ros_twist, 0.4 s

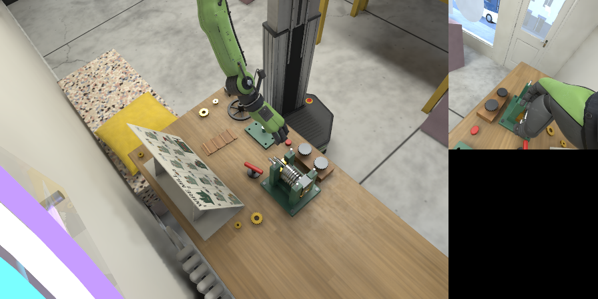R 443 -456 220, -3 16 -99, 97 23 1, 39, tips 15 19 125, 21 74 125, 4 74 125, -13 74 122. Base. Camera 891 -780 1071, -48 15 -86, 47 88 -11

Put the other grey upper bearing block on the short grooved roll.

twist: {linear: {x: -0.006, y: 0.000, z: 0.002}, angular: {x: 0.00, y: -0.01, z: 0.00}}
gripper: {position: 0.039}
thumb: {thumb_x: 0.000, thumb_y: 0.000, thumb_z: 0.000}
index: {index_x: 0.000, index_y: 0.000, index_z: 0.000}
middle: {middle_x: 0.000, middle_y: 0.000, middle_z: 0.000}
ring: {ring_x: 0.000, ring_y: 0.000, ring_z: 0.000}
cmd_vel: {linear: {x: -0.246, y: 0.001}, angular: {z: -0.021}}
